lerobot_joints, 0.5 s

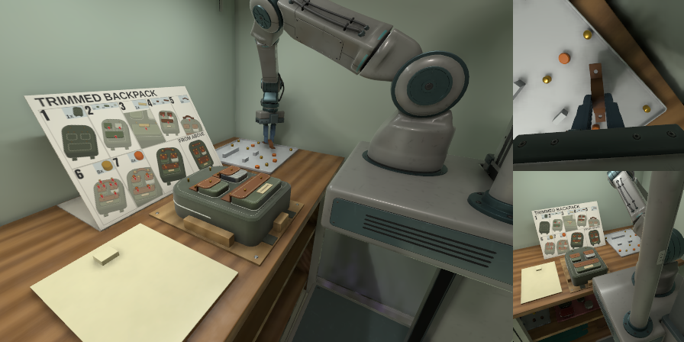R joints -4 61 -50 95 57 52 -32, 538 -269 50, 0 0 -100, -60 -80 0, 18. Torso joints 554. Base. Camera 94 587 324, 46 -79 -40, -86 -52 3
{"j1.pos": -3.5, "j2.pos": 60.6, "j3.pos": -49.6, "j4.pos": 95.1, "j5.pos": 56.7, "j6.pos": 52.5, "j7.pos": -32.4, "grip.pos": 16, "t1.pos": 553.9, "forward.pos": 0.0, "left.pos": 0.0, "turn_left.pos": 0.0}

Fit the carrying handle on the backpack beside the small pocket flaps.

{"j1.pos": -19.2, "j2.pos": 54.1, "j3.pos": -55.7, "j4.pos": 106.4, "j5.pos": 57.3, "j6.pos": 52.8, "j7.pos": -17.0, "grip.pos": 7, "t1.pos": 553.7, "forward.pos": 0.0, "left.pos": 0.0, "turn_left.pos": 0.0}
